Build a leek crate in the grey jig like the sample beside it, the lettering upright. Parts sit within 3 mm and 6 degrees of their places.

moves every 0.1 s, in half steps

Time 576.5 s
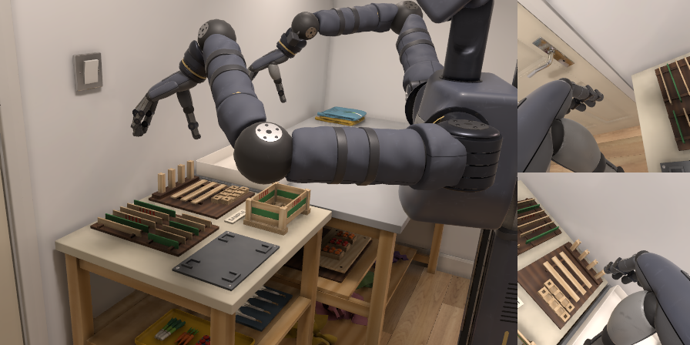C520 R505576611500600500402500519096t515488623i521606624m504606625r487607622l472604602e605521636 L456577516500600500598500481096t515512623i521394624m504394625r487393622l472396602e504564442

hold
B501500501
B503500504
B505500509
B507500513
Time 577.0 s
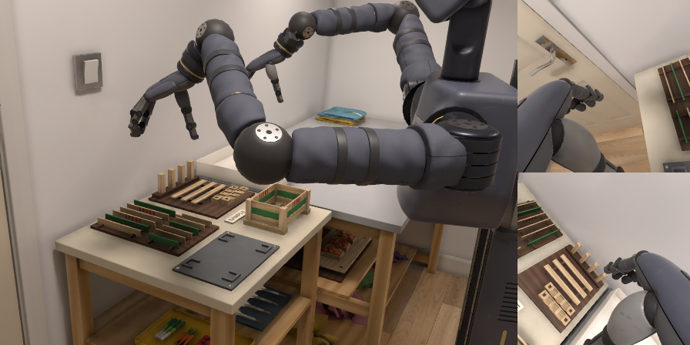C520 R502576609500600500401500517096t515488623i521606624m504606625r487607622l472604602e602521636 L454577514500600500599500483096t515512623i521394624m504394625r487393622l472396602e504564441

B509500515
B509500515
B508500514
B507500512
B505500508
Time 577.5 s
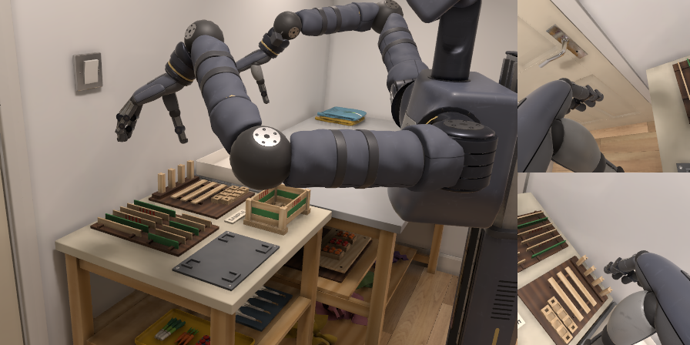C520 R493576604500600500401500512096t515488623i521606624m504606625r487607622l472604602e591521636 L450577506500600500599500488096t515512623i521394624m504394625r487393622l472396602e503564436

hold
hold
hold
B500500500
hold
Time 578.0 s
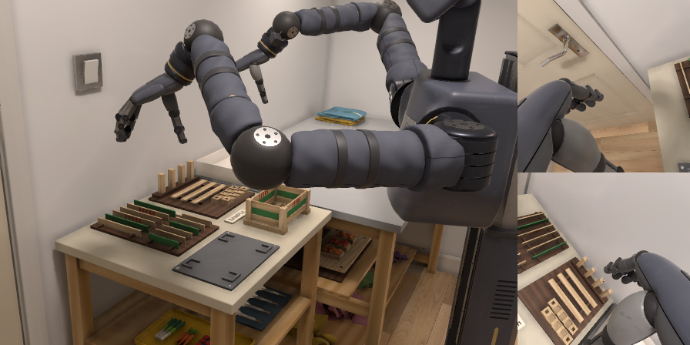C520 R493576604500600500401500512096t515488623i521606624m504606625r487607622l472604602e590521636 L450577506500600500599500488096t515512623i521394624m504394625r487393622l472396602e503564436

hold
hold
hold
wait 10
R500496500 L500496500
R500484500e500484500 L500484500e500484500
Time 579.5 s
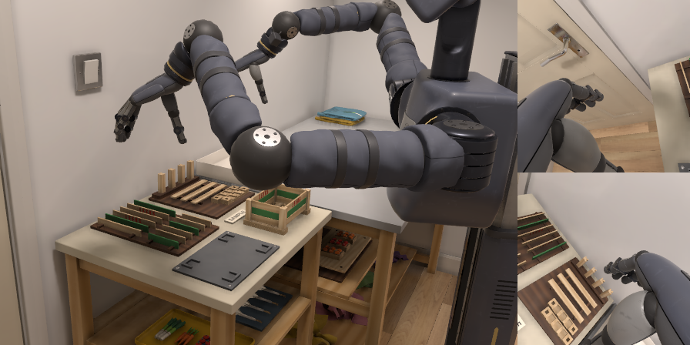C520 R492576604500600500401500512096t515488623i521606624m504606625r487607622l472604602e590521636 L450577506500600500599500488096t515512623i521394624m504394625r487393622l472396602e503564436

R500468500e500466500 L500468500e500468500
R502454499e500456500 L502454499e500456500
R502448499e502454499 L502448499e501452502
R500450500e502456499 L500450500e501452502
R500454500e500458500 L500454500e500456500
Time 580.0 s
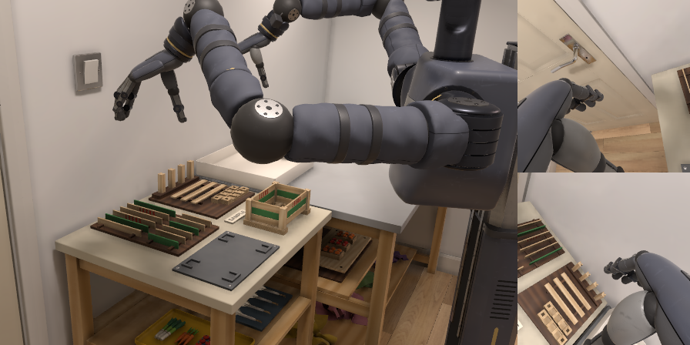C520 R492564604500600500401500512096t515488623i521606624m504606625r487607622l472604602e590510636 L450565506500600500599500488096t515512623i521394624m504394625r487393622l472396602e503552436

R500460500e500458500 L500460500e500460500
R500470500e498460501 L500472500e501466497
L502488499
hold
hold
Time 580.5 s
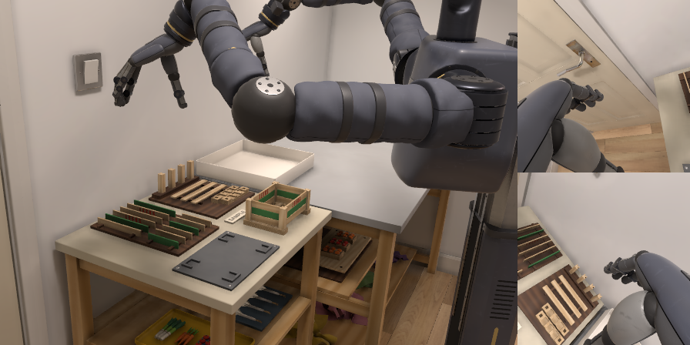C520 R493558604500600500401500512096t515488623i521606624m504606625r487607622l472604602e590503636 L450559506500600500599500488096t515512623i521394624m504394625r487393622l472396602e503546435

L498498501
hold
hold
Rr500499500
Ri501500500m501500500r500480501l501492504
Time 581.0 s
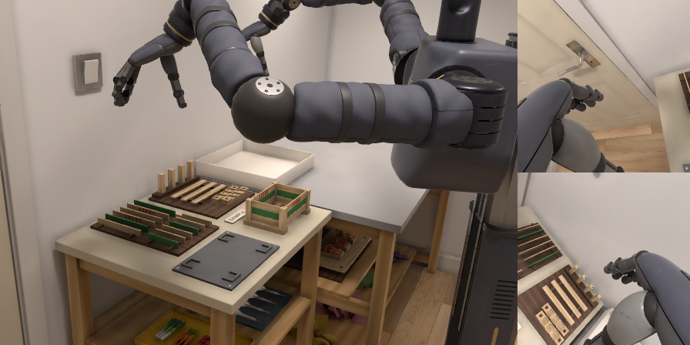C520 R492558604500600500401500512096t515488623i521606624m504606625r487606622l472604602e590503636 L450559506500600500599500488096t515512623i521394624m504394625r487393622l472396602e503546436

Ri502500500m502500500r501448487l503463506
Rr502437457l507439486
Ri502500500r502457447l506446460
Rr502485460l505472455
Rr501499486l501496473
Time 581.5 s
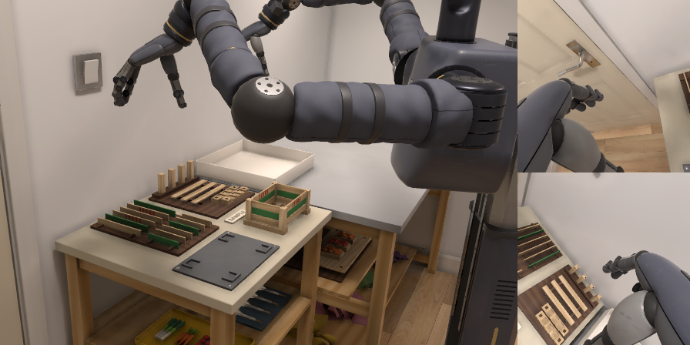C520 R492558604500600500401500512096t515488623i524605624m506606625r490540572l479538572e590503636 L450559506500600500599500488096t515512623i521394624m504394625r487393622l472396602e503545436

Rr500500498l500500491
Rt500504501i500493501m500496500r500500497l500501495
Rt500512501i500485501m500488500
Rt500511501i500486501m500488500
Rt500513500i500489500m500488500
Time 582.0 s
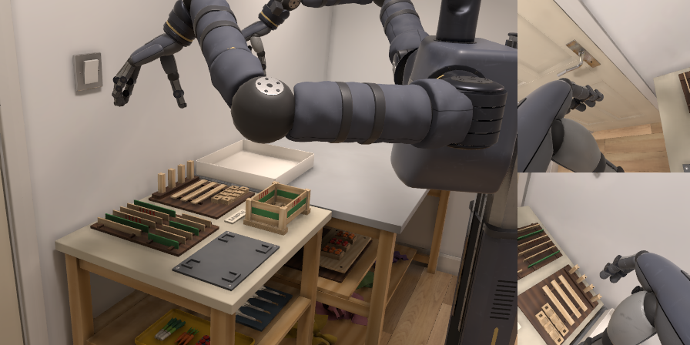C520 R492558604500600500401500512081t515498624i524592626m506596625r490540566l479539560e590503636 L450559506500600500599500488096t515512623i521394624m504394625r487393622l472396602e503545436

Rt500512500i500489500m500488500
Rt500513500i500489500m500488500
Rt500513500i500489500m501488500
Rt500511500i500489500m501488500
Rt500510500i500495500m500489500
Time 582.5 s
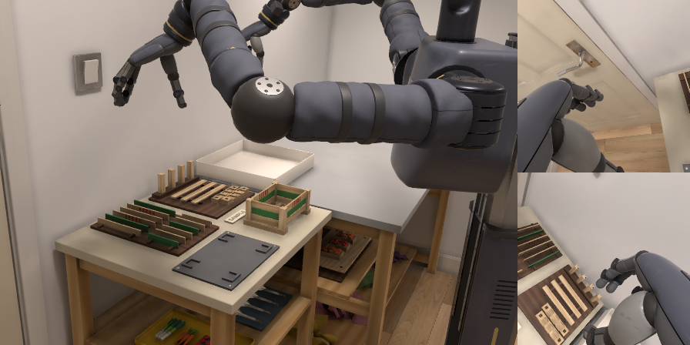C520 R492558604500600500401500512046t515516624i524576626m507578625r490540566l479539560e590503636 L450559506500600500599500488096t515512623i521394624m504394625r487393622l472396602e503545436

Rt500502500i500495500m500495500
Rt500502500m500496500
Rt500499500m500499500
Rt500509499i499495499m500495499r500501499l500500499
Rt500503500i500500499m500499500r500501500l501500500
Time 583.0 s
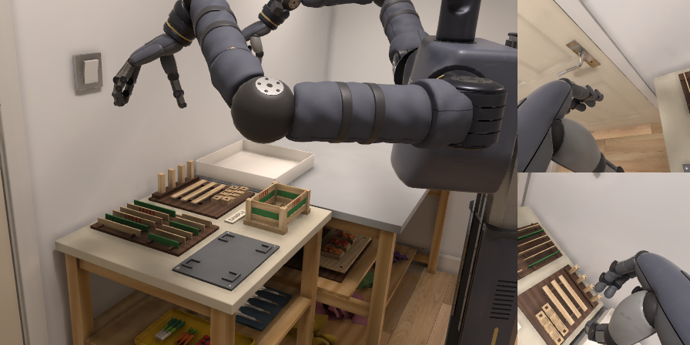C520 R492558604500600500401500512035t515521624i524570626m506571625r490540566l479539560e590503636 L450559506500600500599500488096t515512623i521394624m504394625r487393622l472396602e503545436

Rt500507499i500497499m500497499r500500499l500500499
Rt500498500i500502500m500502500r500500501l501500500
hold
hold
hold
R502502510500502500500
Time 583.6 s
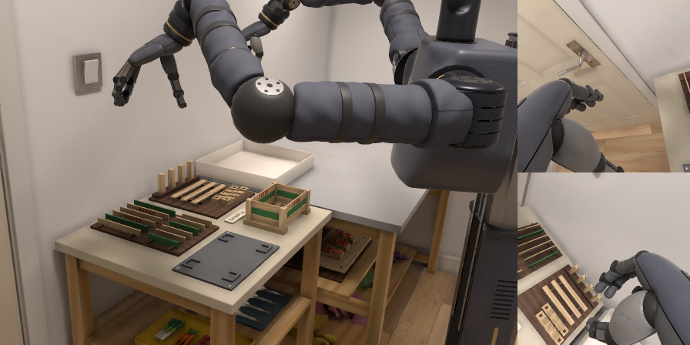C520 R492558604500600500401500512033t515523624i523570625m506571625r490540566l479539559e590503636 L450559506500600500599500488096t515512623i521394624m504394625r487393622l472396602e503545436

R507506525502506499500
R513512545504512500500
R519520559504516500500
R526528569504520498500
R530538579504522498500e535534520
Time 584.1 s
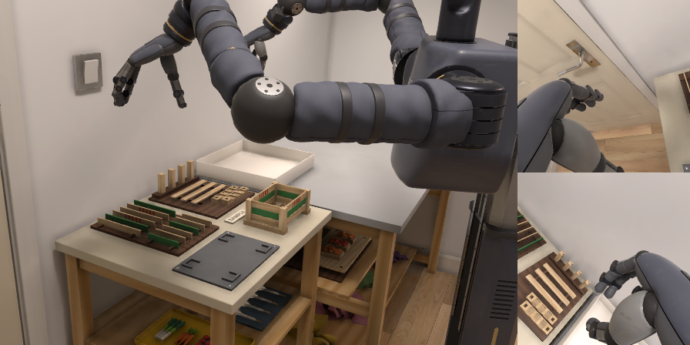C520 R496563617501600503403500523033t515523624i523570625m506571625r490540566l479539559e595509639 L450559506500600500599500488096t515512623i521394624m504394625r487393622l472396602e503545436

R536548582505524496500
R540556581507524495500
R539566575506524493500e529562522
R539576564504522494500e525572522
R535586550503520492500e520572520
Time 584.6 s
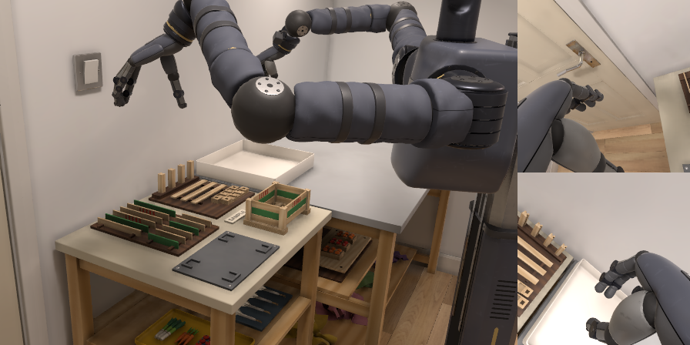C520 R507579638506600505410503544033t515523624i523570625m506571625r490540566l479539559e604524645 L450559506500600500599500488096t515512623i521394624m504394625r487393622l472396602e503545436

R528588534505516491500e510574518
R521590517507514490500e496578515
R511586500508510492500e486582513
R501580488507506495500e477574508
R492570477507502495500e472570506
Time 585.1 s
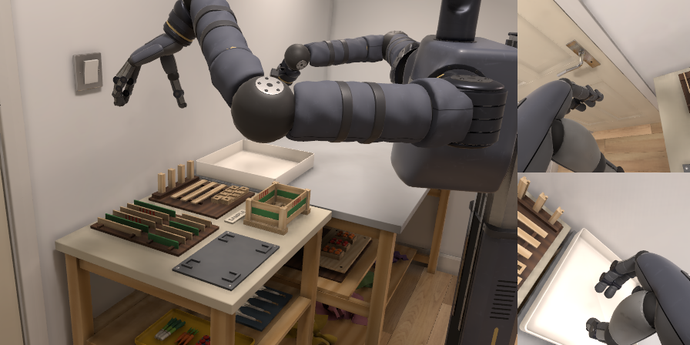C520 R511602641513599509416506554033t515523624i523570625m506571625r490540566l479539559e603544649 L450559506500600500599500488096t515512623i521394624m504394625r487393622l472396602e503545436

R488562468509498496500e464564503
R482552464510496498500e462554499
R478540464511494500500e462542497
R480530463509494500500e463532496
R481522467509494500500e468524497
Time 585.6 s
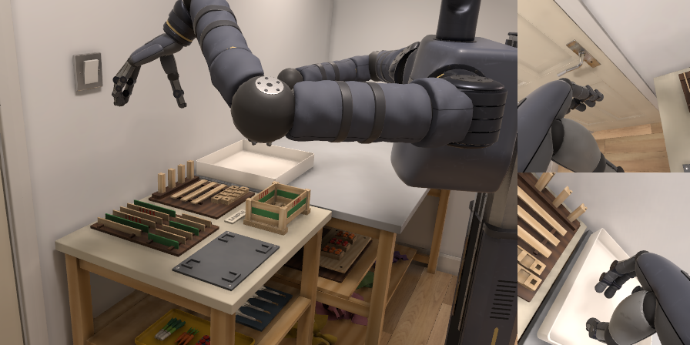C520 R507615632514597518414504551033t515523624i523570625m506571625r490540566l479539559e593557648 L450559506500600500599500488096t515512623i521394624m504394625r487393622l472396602e503545436

R484516474507496501500e472520495
R487510480505496502500e479512496
R492506486
R498502495503500501500
R499500498
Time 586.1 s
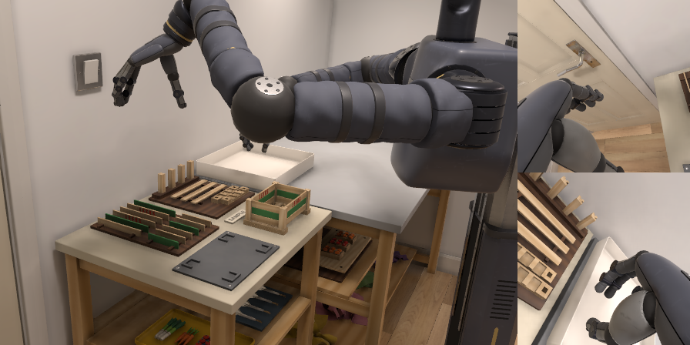C520 R503618628513597523413500549033t515523624i523570625m506571625r490540566l479539559e588561647 L450559506500600500599500488096t515512623i521394624m504394625r487393622l472396602e503545436

hold
hold
R500502500
R500516500
R500530500
R500538500
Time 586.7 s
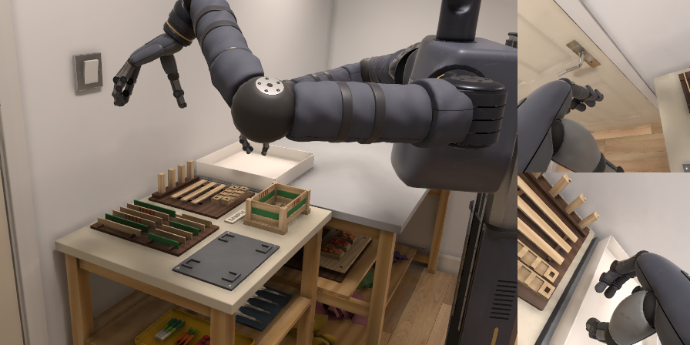C520 R503621628513597523413500549033t515523624i523570625m506571625r490540566l479539559e587562647 L450559506500600500599500488096t515512623i521394624m504394625r487393622l472396602e503545436

R503540501
R502538499
R500538500
R500538500
R500538500
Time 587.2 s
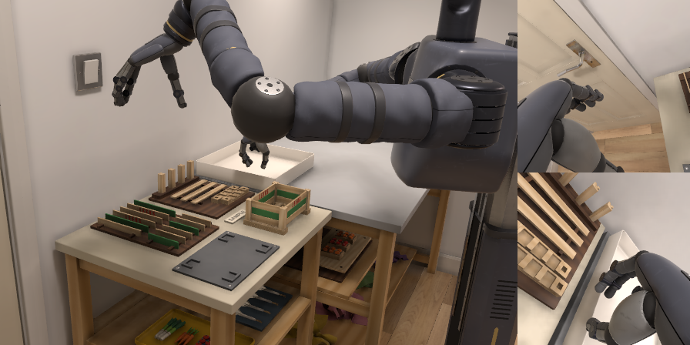C520 R504632628513597523413500549033t515523624i523570625m506571625r490540566l479539559e586566646 L450559506500600500599500488096t515512623i521394624m504394625r487393622l472396602e503545436

R500536500
R500534500
R502522499
hold
hold
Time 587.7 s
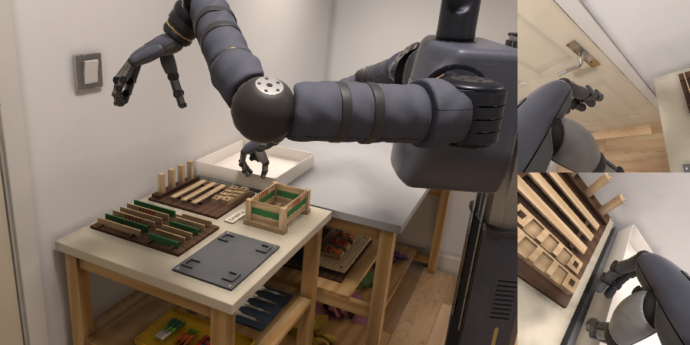C520 R504639628513597523413500549033t515523624i523570625m506571625r490540566l479539559e586569645 L450559506500600500599500488096t515512623i521394624m504394625r487393622l472396602e503545436

hold
L499502498
L497514493503500492500
L494536481506502480500
L490562467512504468500e503544488
L489586455518506457500e509564481
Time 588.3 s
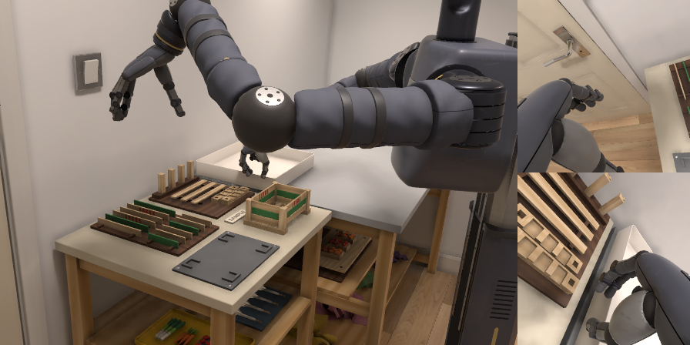C520 R504639628513597523413500549033t515523624i523570625m506571625r490540566l479539559e586569645 L449566502514599505598487487096t515512623i521394624m504394625r487393622l472396602e503550434

L490604443526508449500e515572474
L495616434535508445500e521578469
L502624425544504446500e530586465
L510626417550500450500
L515624410555494456500
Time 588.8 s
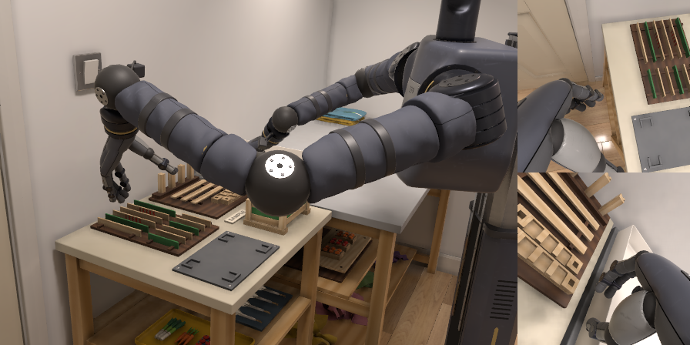C520 R504639628513597523413500549033t515523624i523570625m506571625r490540566l479539559e586569645 L450597485559574534581450469096t515512623i521394624m504394625r487393622l472396602e510572425

L520616406556488464500
R500500500 L524606404553484472500
L524594411546480480500
L524578420537478486500
L521560432527480492500
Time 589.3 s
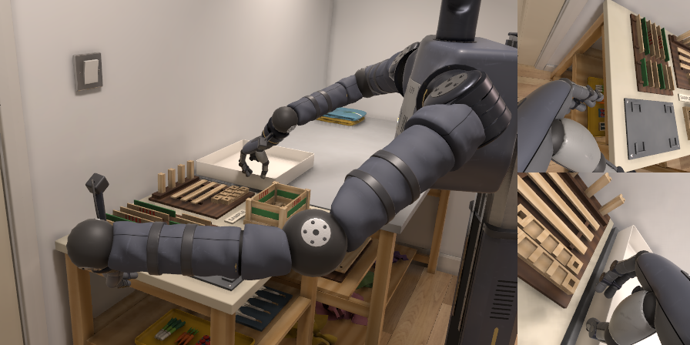C520 R503639628513597523413500549033t515523624i523570625m506571625r490540566l479539559e586569645 L456623462564534569574449457096t515512623i521394624m504394625r487393622l472396602e523589417

L516540452518484496500
L508520474510492498500
L503506492
hold
L501500502
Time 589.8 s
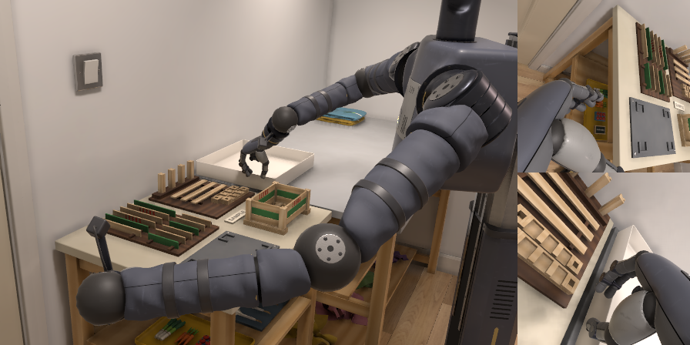C520 R503639628513597523413500549033t515523624i523570625m506571625r490540566l479539559e586569645 L458628456559526577576451458096t515512623i521394624m504394625r487393622l472396602e527592415

hold
R500504500
R500520500
R500536500
R500540500500498500500
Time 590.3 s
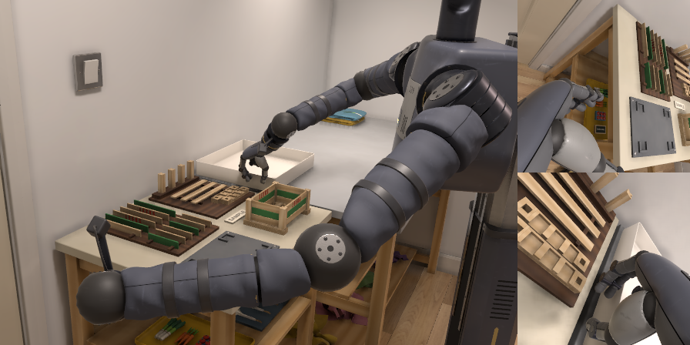C520 R503644628513597523413500549033t515523624i523570625m506571625r490540566l479539559e585571645 L459628456559526577576451458096t515512623i521394624m504394625r487393622l472396602e527592415

R500536500
R500526500
R499514498
R498506495
R496502491
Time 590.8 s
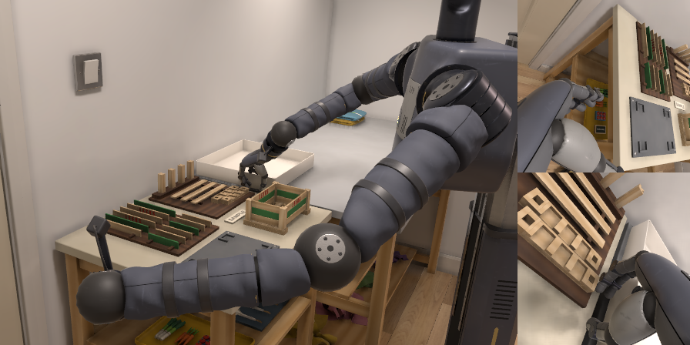C520 R503649627513597523412500548033t515523624i523570625m506571625r490540566l479539559e584573644 L458628456559526577576451458096t515512623i521394624m504394625r487393622l472396602e527592415

R493500490
R491500484
R489500481
R488498477
R484498472
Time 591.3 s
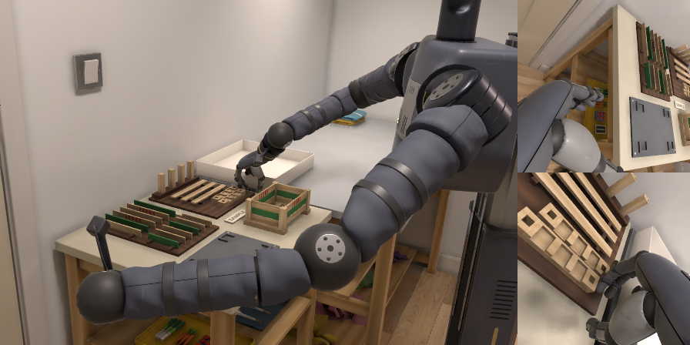C520 R500649622512597523412500548033t515523624i523570625m506571625r490540566l479539559e581576642 L458628456559526577576451458096t515512623i521394624m504394625r487393622l472396602e527592415

R482500469
R481500467e473514488
R483500466
R483500466
R485500470
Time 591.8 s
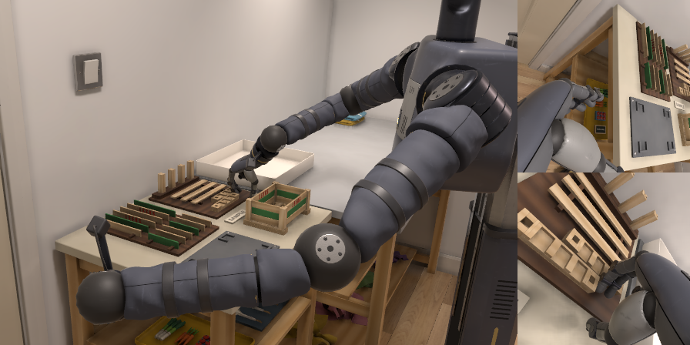C520 R495649613513597523412500548033t515523624i523570625m506571625r490540566l479539559e574581638 L458628456559526577576451458096t515512623i521394624m504394625r487393622l472396602e527592415

R487500475
R490500482
R493500490
R498498495
R500494500
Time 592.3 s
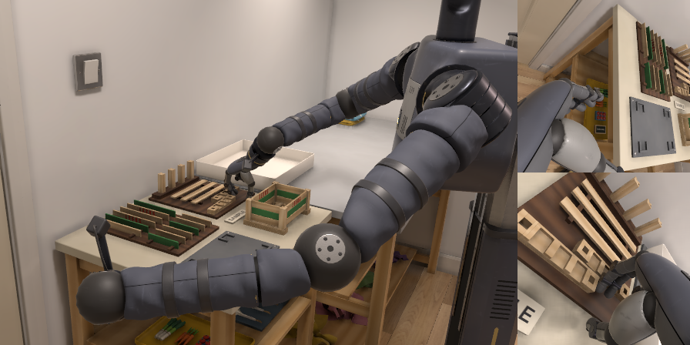C520 R493649610513597523412500548033t515523624i523570625m506571625r490540566l479539559e571584636 L458628456559526577576451458096t515512623i521394624m504394625r487393622l472396602e527592415

R502488504
R502480504
R496474495496500502500
R476476475489500505500
R457484456482500510500
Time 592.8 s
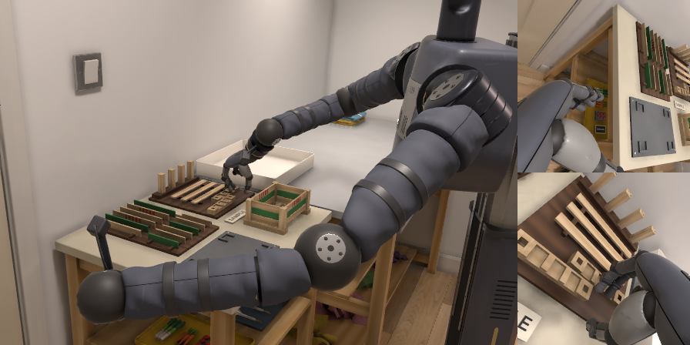C520 R490643607510598518412500548033t515523624i523570625m506571625r490540566l479539559e571582637 L459628456559526577576451458096t515512623i521394624m504394625r487393622l472396602e527592415

R441492441476500515500
R439496440474500516500
R452502451479500511500e473514479 L500500500
R470506467488500507500
R487504486493500505500
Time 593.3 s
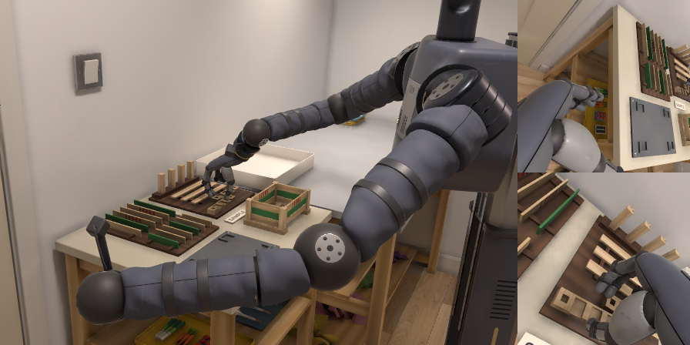C520 R477644593500600501412500548033t515523624i523570625m506571625r490540566l479539559e564587631 L458628456559526577576451458096t515512623i521394624m504394625r487393622l472396602e527592415

R497502497
R501500502500500500500
R500500500
hold
R500502500500498500500
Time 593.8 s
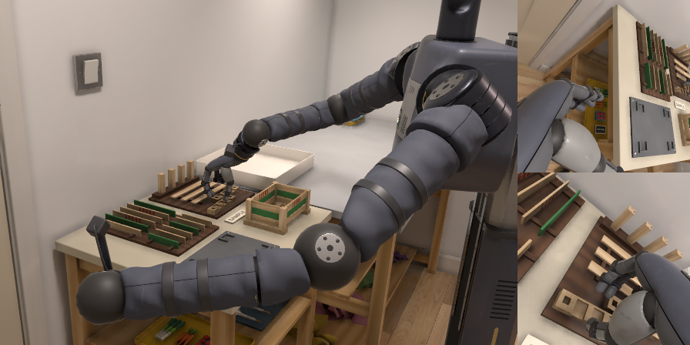C520 R477644593500600500412500548033t515523624i523570625m506571625r490540566l479539559e564587631 L458628456559526577576451458096t515512623i521394624m504394625r487393622l472396602e527592415

R504514498500494500500
R505526498500492500500
R504526498500494500500
R502520499
R500512500
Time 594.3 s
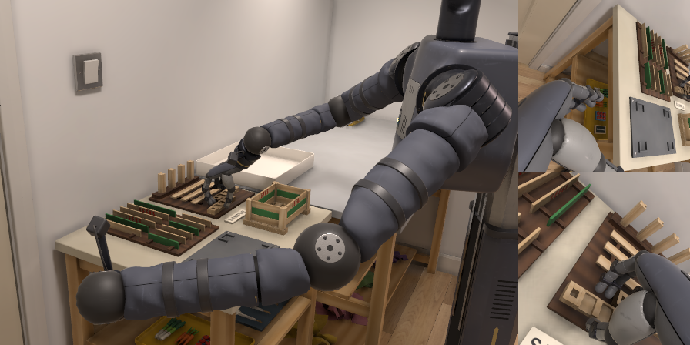C520 R478649593500600500410500544033t515523624i523570625m506571625r490540566l479539559e565589630 L458628456559526577576451458096t515512623i521394624m504394625r487393622l472396602e527592415

R500506500
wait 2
Rt500501500m500499500
Rt500504500i500497500m500496500
hold
Rt500504500i500497500m500496500
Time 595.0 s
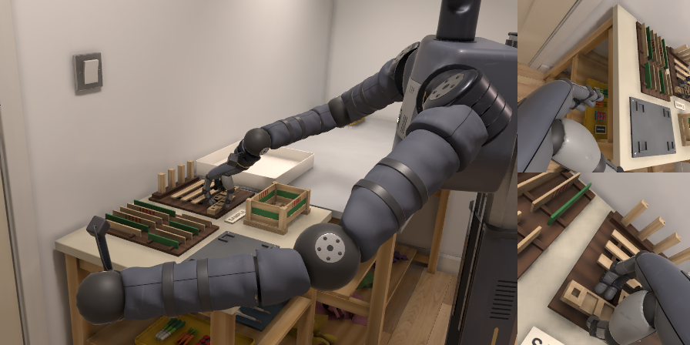C520 R478650593500600500410500544028t515525624i523568625m506568625r490540566l479539559e565589630 L458628456559526577576451458096t515512623i521394624m504394625r487393622l472396602e527592415

Rt500503500i500497500m500496500
Rt500503500i500497500m500496500
Rt500503500i500496500m500496500
Rt500499500m500501500
Rt499500500i500501500m500499500
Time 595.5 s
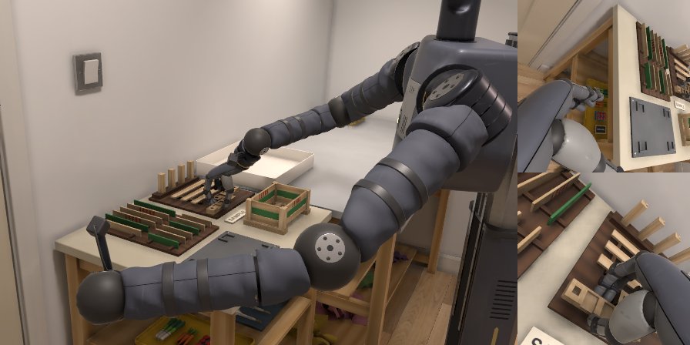C520 R478650593500600500410500544023t515527624i523564625m506565625r490540566l479539559e565589630 L458628456559526577576451458096t515512623i521394624m504394625r487393622l472396602e527592415

Rt500505499i500499500m500498499r500500499
Rt501510498i500498499m500495499r500500497l500500498
Rt501512497i500495499m500495498
Rm499494498r500500497l500500497
R500486500i499495499r500500497
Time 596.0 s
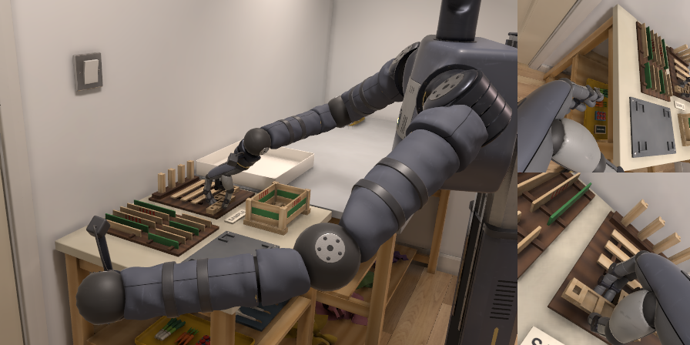C520 R478650593500600500410500544020t515529624i524565625m506564625r490540563l479539557e565589630 L458628456559526577576451458096t515512623i521394624m504394625r487393622l472396602e527592415

R499464498r500500497l501500498
R502458469499484503500m500494498r500500497l501501498
R504466429497462503500r500500497l500501498
R507478401496450506500e485496496
R505484391497444508500r500501497l500500498
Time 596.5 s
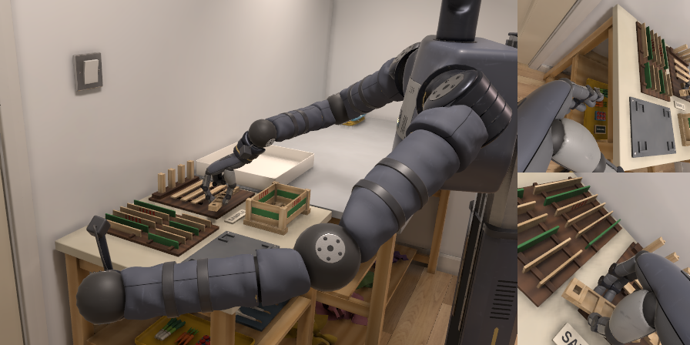C520 R479641577496600498402497517020t515529624i523564625m506564625r491540559l479540554e563587631 L458628456559526576576451458096t515512623i521394624m504394625r487393622l472396602e527592415

R506490388497442508500
R506490388497444508500l500501498
R506492388497444508500
R506494388498444510500r499501499l500501499e465502474
R506498388498444510500
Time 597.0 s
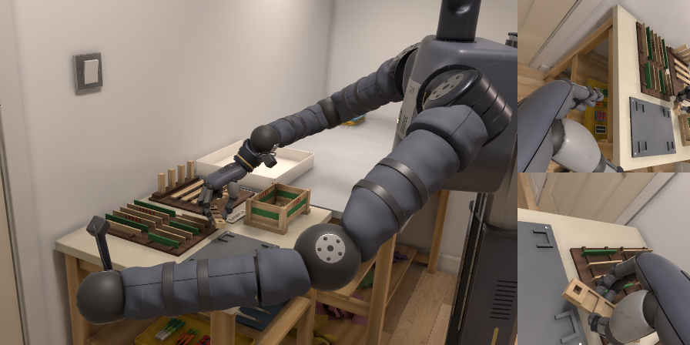C520 R480639546491599493407489465020t515529624i523564625m506564625r490541557l478541552e555589625 L458628456559526577576451458096t515512623i521394624m504394625r487393622l472396602e527592415

R507502390499444512500
R507510390499444512500r500502499
R507516390500444511500
R504518394501446513500
R504518400501448513500e444486446
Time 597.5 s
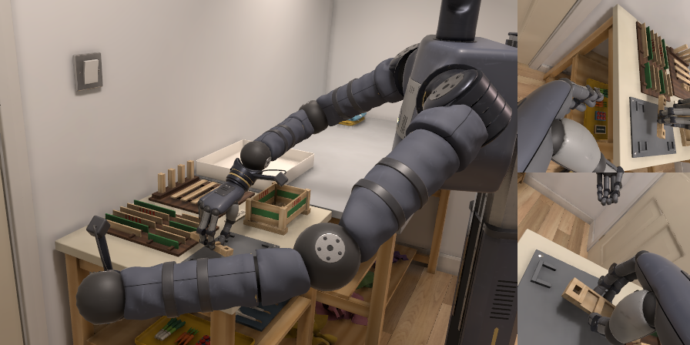C520 R481643516486598487439481423020t515529624i523564625m506564625r490543556l478541551e543590612 L458628456559526577576451458096t515512623i521394624m504394625r487393622l472396602e527592415

R503520422502460510500e453486453
R503522451501474506500e470492465
R502516475499486503500
hold
hold
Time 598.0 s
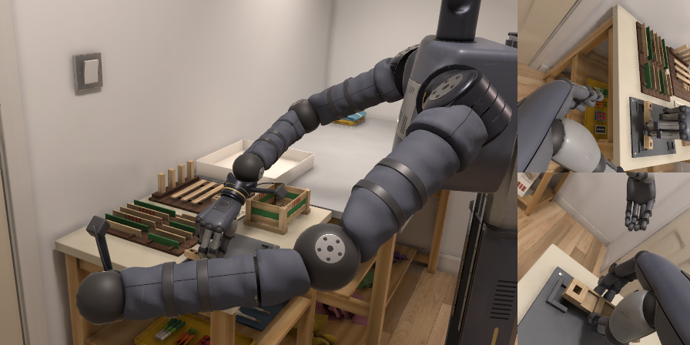C520 R481646507484598485454479414020t515529624i523564625m506564625r490543556l478541551e535587604 L458628456559526577576451458096t515512623i521394624m504394625r487393622l472396602e527592415

hold
R504500500499496503500
R506502499498492505500
R504508500497494503500
R503512501
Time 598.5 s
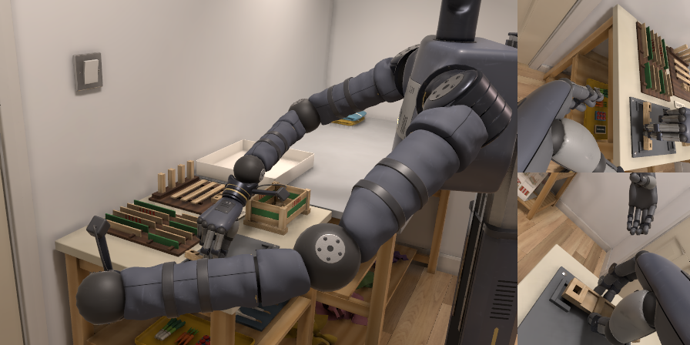C520 R482647507482597483458477412020t515529624i523564625m506564625r490543556l478541551e535587605 L458628456559526577576451458096t515512623i521394624m504394625r487393622l472396602e527592415

R503512501498500496500
R502508499498500495500
R500504500496500491500
R500504500495500489500
R498502501500500491500
